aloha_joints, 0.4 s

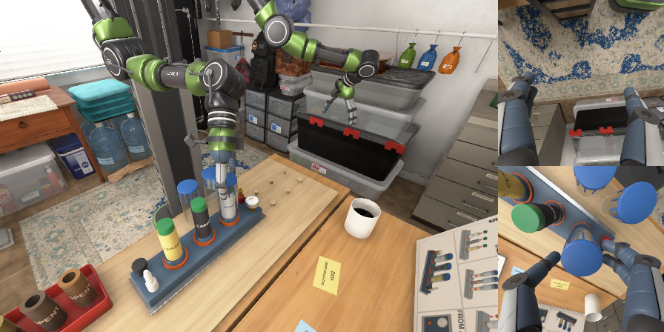R joints -22 22 72 -34 -75 -118, 621 -61 1019, -1 0 -100, -81 59 1, 61, tips 0 -39 145, 12 39 147, -12 38 147. L joints 41 33 46 -26 -110 -43, 441 593 970, 0 0 -100, -100 0 0, 126, tips 0 75 145, 12 -74 147, -12 -74 147. Torso joints 838. Base. Camera 1014 -248 1383, -68 44 -59, 55 84 -1
[0.712, 0.582, 0.810, -0.463, -1.921, -0.754, 1.00, 0.000, 0.075, 0.145, 0.012, -0.074, 0.147, -0.012, -0.074, 0.147, -0.391, 0.391, 1.263, -0.602, -1.301, -2.059, 0.48, 0.000, -0.039, 0.145, 0.012, 0.039, 0.147, -0.012, 0.038, 0.147, 0.838, 0.000, 0.000, 0.000]

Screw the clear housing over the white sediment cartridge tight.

[0.712, 0.584, 0.806, -0.462, -1.919, -0.753, 1.00, 0.000, 0.075, 0.145, 0.012, -0.074, 0.147, -0.012, -0.074, 0.147, -0.316, 0.302, 1.393, -0.179, -1.012, -2.864, 0.41, 0.000, -0.034, 0.146, 0.012, 0.034, 0.147, -0.012, 0.033, 0.147, 0.838, 0.000, 0.000, 0.000]
